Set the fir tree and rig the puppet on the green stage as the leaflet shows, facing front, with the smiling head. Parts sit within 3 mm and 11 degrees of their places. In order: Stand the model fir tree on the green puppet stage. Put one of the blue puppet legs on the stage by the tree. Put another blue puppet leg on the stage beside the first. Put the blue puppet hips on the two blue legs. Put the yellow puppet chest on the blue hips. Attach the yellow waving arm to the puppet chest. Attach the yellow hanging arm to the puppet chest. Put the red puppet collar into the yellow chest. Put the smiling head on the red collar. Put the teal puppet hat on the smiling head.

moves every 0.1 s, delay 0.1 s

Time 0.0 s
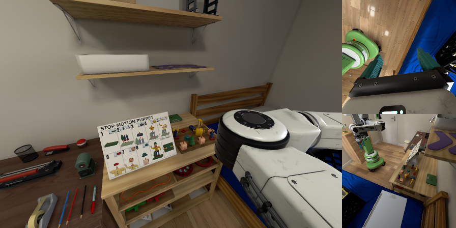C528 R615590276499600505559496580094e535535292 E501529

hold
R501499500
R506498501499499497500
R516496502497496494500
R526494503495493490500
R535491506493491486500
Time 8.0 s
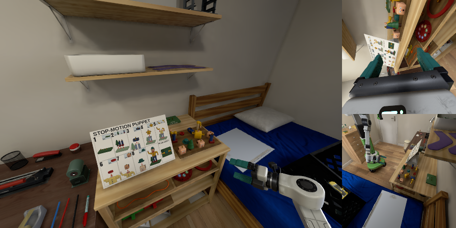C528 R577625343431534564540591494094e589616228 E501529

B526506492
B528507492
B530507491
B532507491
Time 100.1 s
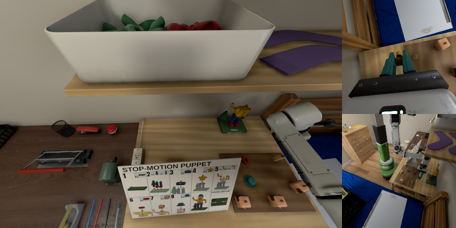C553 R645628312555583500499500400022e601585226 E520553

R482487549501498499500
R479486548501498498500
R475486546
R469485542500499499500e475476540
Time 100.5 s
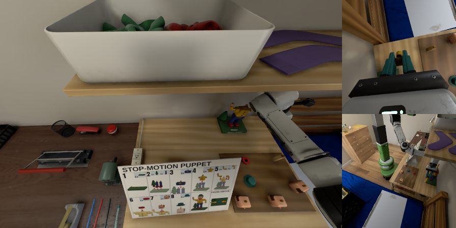C553 R637623333557582501501501400022e595575246 E520553

R465484537500499499500
R464484533500499499500
R465487529500499499500
R475497520500499499500
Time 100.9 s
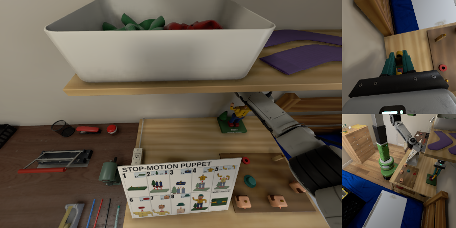C553 R624617347558581501502500400022e583566261 E520553

R486506511
R495507503
R498503501
hold
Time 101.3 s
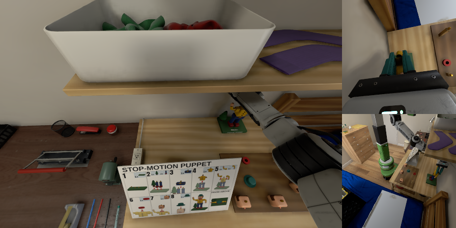C553 R617618353559581502503500400022e574564267 E520553

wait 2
R500500499
R500502499501499501500
R500503499501498501500
R500504499
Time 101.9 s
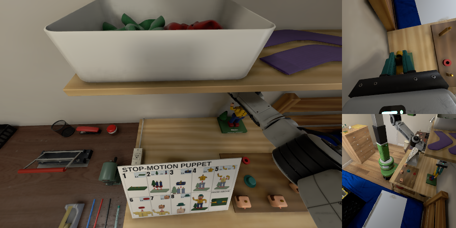C553 R617618353558581503504501400022e575564267 E520553

R500504500
R500505500
R499506500
R499508500
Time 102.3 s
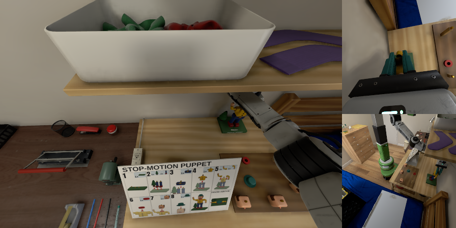C553 R617620353558581504505501400022e576565266 E520553

R500500500500500500500
R499499499
hold
hold
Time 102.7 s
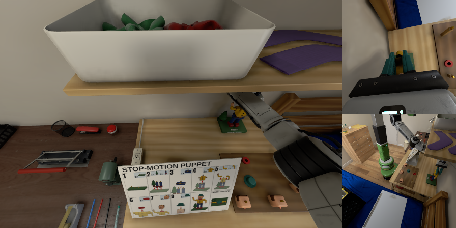C553 R617619353558581504505501400022e576565266 E520553

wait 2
R499500500
R499500500500500501500
R499501500500500502500
R499502500
R499504500
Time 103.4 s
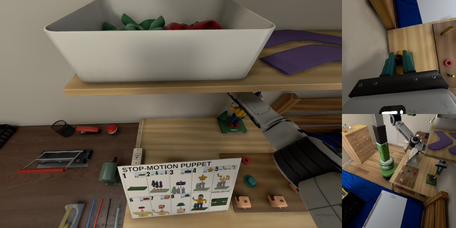C553 R617620353557582504505501400022e576565266 E520553

R500505500
R500505500
R500504500
R500504500
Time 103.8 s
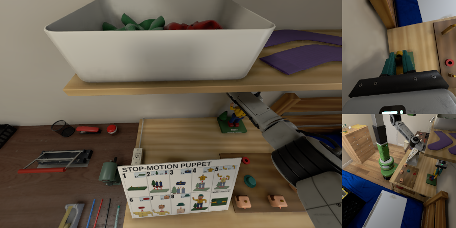C553 R617622353557582504505501400022e575566266 E520553

R500503500
hold
hold
R500501499500499500517
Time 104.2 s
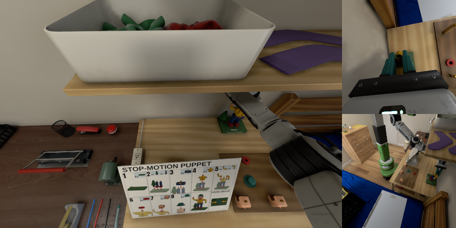C553 R617623353557582504505501400022e574566267 E520553

hold
hold
hold
hold
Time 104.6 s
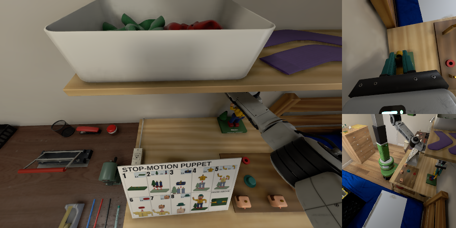C553 R617623353557582504506501400022e574566266 E520553

R500500500
hold
hold
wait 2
R497489500
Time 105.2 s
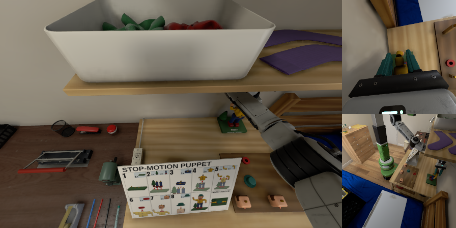C553 R617623353557582504505501400039e574566266 E520553

R495479499
R496473495500498498500
R500475491500494495500
R509484487501491491500
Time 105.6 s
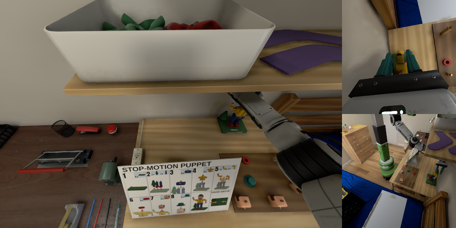C553 R615616352558581505507501400039e578566264 E520553

R515495484502488488500
R518501482502487487500
R518502481503486487500
R518501482504486488500
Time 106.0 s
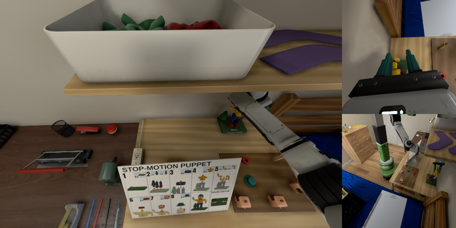C553 R620612346568571517523502403039e590573252 E520553

R517502482504486488500e525514460
R516502481504486489500
R513503479504485490505
R509505475504484493500
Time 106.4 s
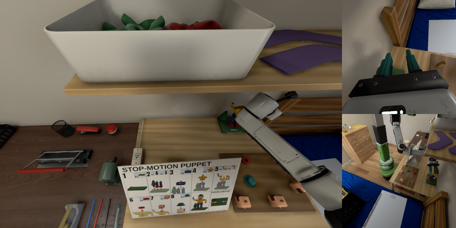C553 R627613338574558535543501410039e600580235 E520553

R503508471503483495511
R498510467501482498500
R495511465500481500517
R493512464499481501500
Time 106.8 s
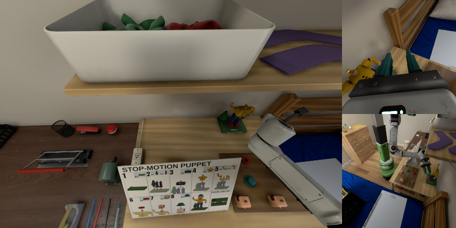C553 R629615328568550553561501421039e607585212 E520553

R492514465498481502515
R490516467497481502500
R487519470497482502500
R484524475496482503500
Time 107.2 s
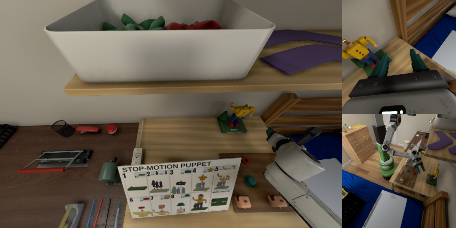C553 R625621312548553570582501443059e611585188 E520553

R481528479495482503500
R480530482494482502500
R479531483493482502500
R478531484493482502500
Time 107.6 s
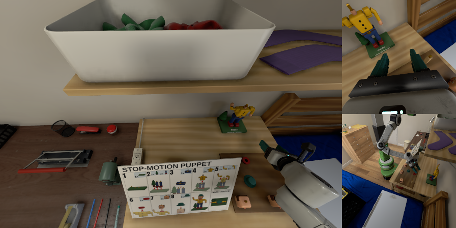C553 R617632302527558576594500466059e614580176 E520553

R478531484493482502500
R478530484494483501500
R481528486494485500500
R486524491496489500500
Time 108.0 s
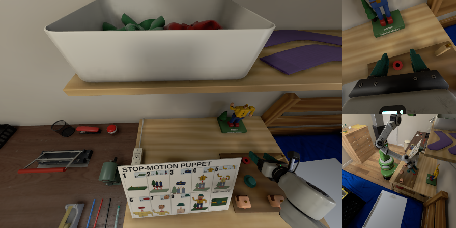C553 R607646296506566575600500491059e617573175 E520553

R493519497497493500500
R496511500
hold
hold
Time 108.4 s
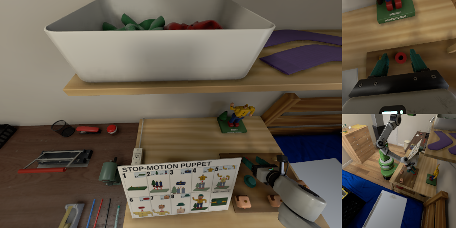C553 R603654294498569572600500503059e618573178 E520553

hold
hold
R500506502
R501512504
R501515505500499500500
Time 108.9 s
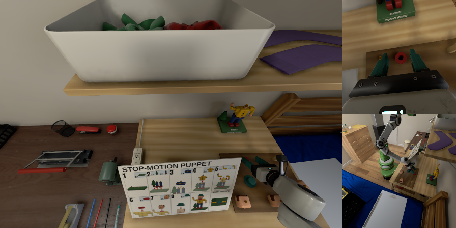C553 R603654294498569572600500502059e618573179 E520553

R500514505
R500513505
R500510504
R500505502
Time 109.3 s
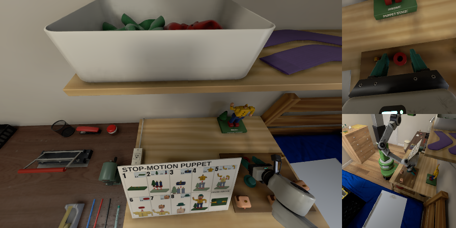C553 R604661296497569572600500504059e615578181 E520553

hold
hold
R500500500500500500467
hold
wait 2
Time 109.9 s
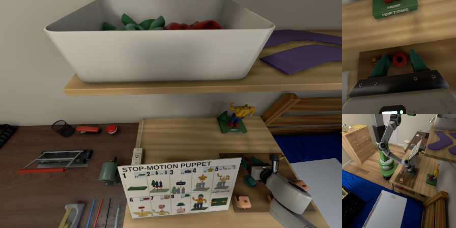C553 R604662297497569572600500503059e615579182 E520553

hold
hold
hold
hold
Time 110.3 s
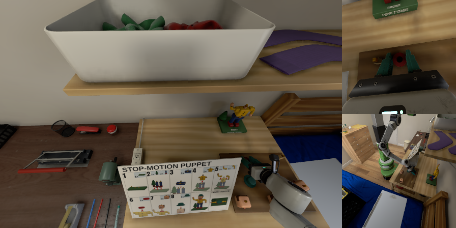C553 R604662297497569572600500503037e615579182 E520553

hold
hold
R500490500
R500478500500501500500
R501466502500504500500e511480497
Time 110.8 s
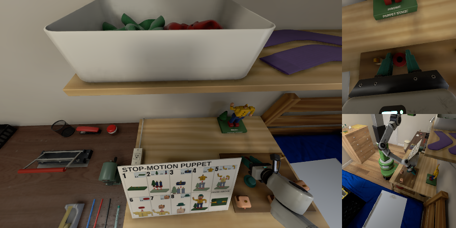C553 R604659297498569572600500503037e615578182 E520553

R501458504500507500500
R501452506500511500500
R502449508500513500500
R501449513500514500500
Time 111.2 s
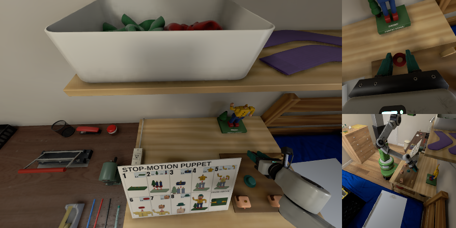C553 R604642299506569572600500491037e620569181 E520553

R501451519500515500500e508484519
R501458529500516500500
R501466538500517500500
R501474545500517499500
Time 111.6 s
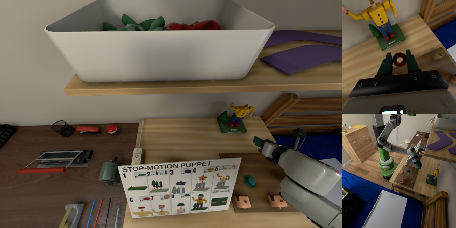C553 R605623308521570569595501469037e624561190 E520553

R500478547500516499500
R500479548500516500500
R500479548500516500500
R500480548500515499500
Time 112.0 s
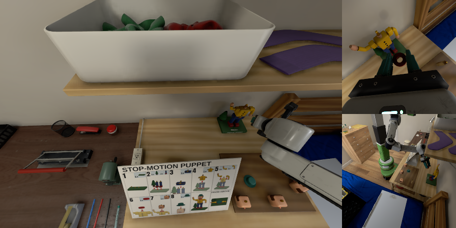C553 R605613328537570561585501448037e621560213 E520553

R500481548501515499500
R500485547501512500500
R499491543500508500500
R499501530
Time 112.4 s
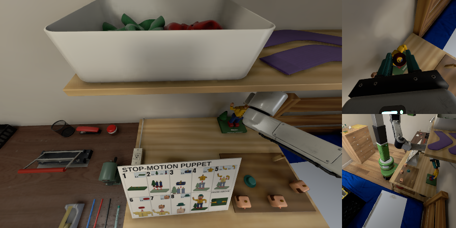C553 R605606348548570553574500432037e612557237 E520553

R500510516
R501510506
hold
hold
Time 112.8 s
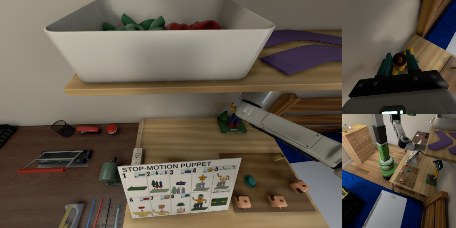C553 R605609354549570552573500431037e606558245 E520553

hold
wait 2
R501500499
hold
hold
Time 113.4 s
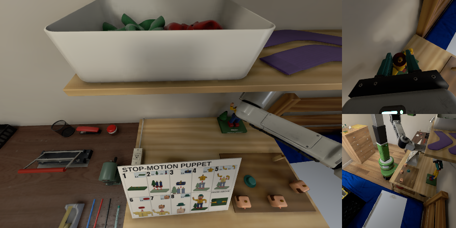C553 R605609354549570552573500431037e606558244 E520553

hold
R500500500
R499502500
R498504500
R499505500
R500505500
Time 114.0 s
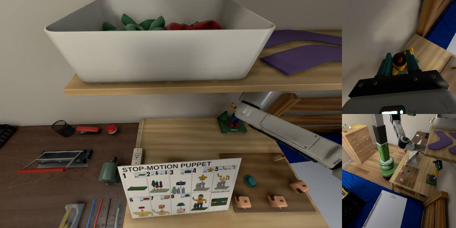C553 R605611354549570552573500431037e606558244 E520553

R500505499
R499505499
R500506500
R500506500
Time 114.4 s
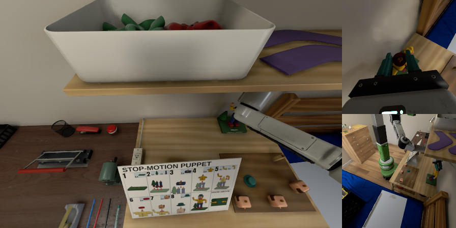C553 R605613354549570552573500431037e605560244 E520553

R500505500
R500505500
R500505500
R500505499
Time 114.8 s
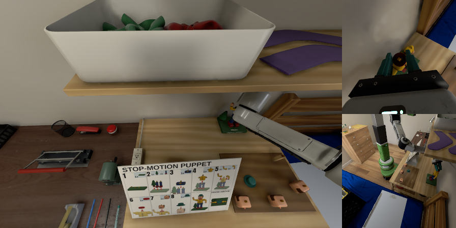C553 R605615354549570552573500431037e605561244 E520553

R500505499
R500504500
R499502500
hold
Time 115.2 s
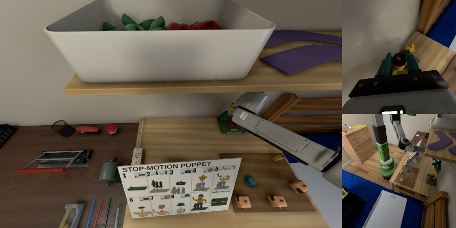C553 R605617354549570552573500431037e604562244 E520553

hold
hold
R500499500500500500517
hold
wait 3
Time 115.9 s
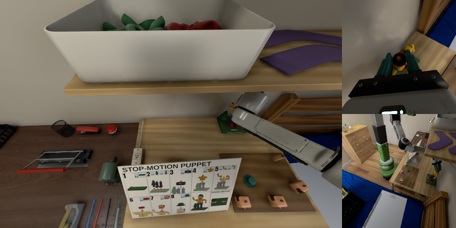C553 R605617354549570552573500431041e604562244 E520553

hold
hold
hold
R498490496
R496482491499501500500
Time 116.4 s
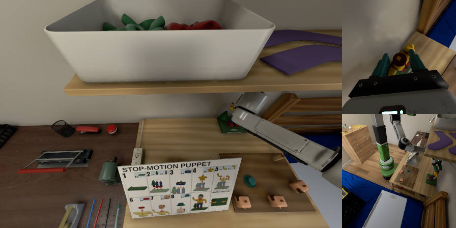C553 R605617354549570552573500431054e604562244 E520553

R499482481498505502500
R503489471496510504500
R508498464495514506500
R511507461495516507500e508504486
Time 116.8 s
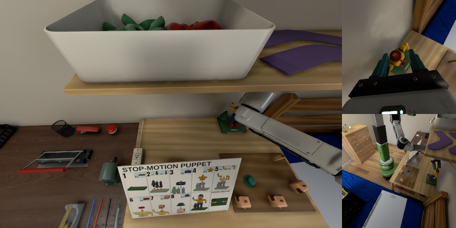C553 R604611347551572547568500426054e608560241 E520553

R513512460495517507500
R513512460495517506497
R516513459496518505500
R519514458498519504492
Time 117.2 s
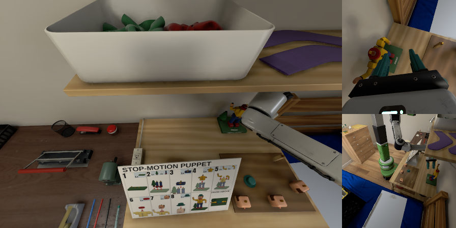C553 R609615330552580530549500413054e611563234 E520553

R522515458499519502500
R525515459499519500487
R526515460500519498500
R526515460500519498495
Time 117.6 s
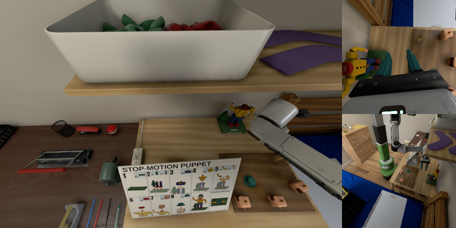C553 R618621313555582514524500403039e613570224 E520553

R526515460500519497500
R527515460499519497496e502510479
R526515461499518495500e502508481
R525514462499517493500
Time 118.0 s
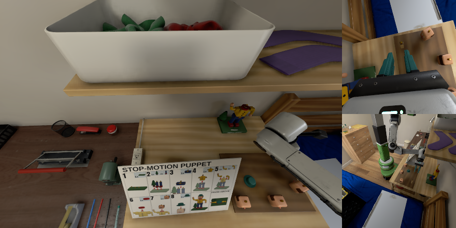C553 R629627296560580498496500400030e614575215 E520553

R523514464498516490500
R523513466497514488500
R521512468496513488500
R520512469496513487500
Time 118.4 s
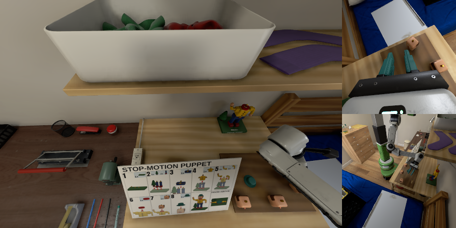C553 R639633281568571481473500404030e613579209 E520553

R519511470495512487500
R517511473495511489500
R513511480497508492500
R509512487498505495500
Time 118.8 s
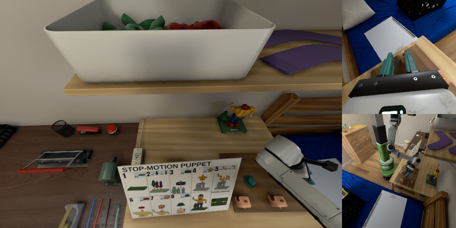C553 R647638268574557464457500410030e611582207 E520553

R505507494
hold
R500500500
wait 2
R502506498
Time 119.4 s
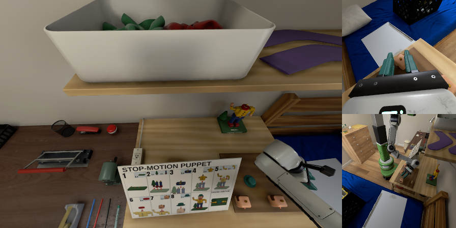C553 R650642265575553460453500412030e610584208 E520553

R505513497499499500500
R506516496
R506515496
R506513497
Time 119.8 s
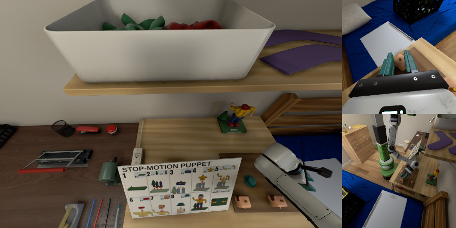C553 R651646264575553460453499412030e609585208 E520553

R505510498
R502506499
hold
hold
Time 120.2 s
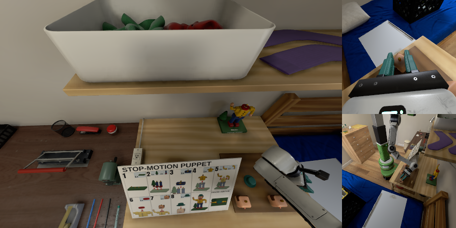C553 R653650263575553460453499412030e608586208 E520553

R500499500501500501470
hold
R500499500500500500500
R500500500
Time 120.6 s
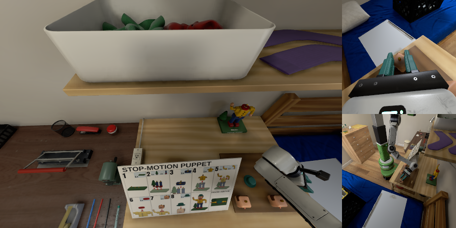C553 R653650263575554460453500412027e608586208 E520553

hold
hold
hold
hold
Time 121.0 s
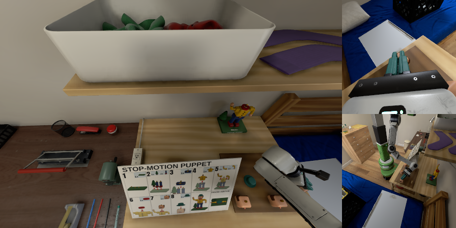C553 R653650263575553460453500412007e608586208 E520553

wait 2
R499489500500499500500
R499478502500497500500
R498474507500492500500e513486491
R495477513500486500500
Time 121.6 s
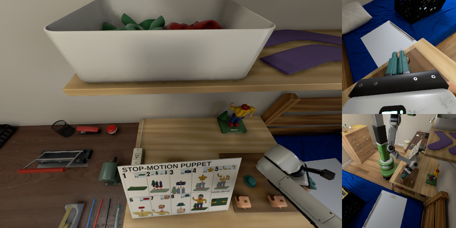C553 R653646263576553462455500411007e609584206 E520553

R492481517500483500500
R491484518500481500500
R491486518500481500500
R491486518500481500500
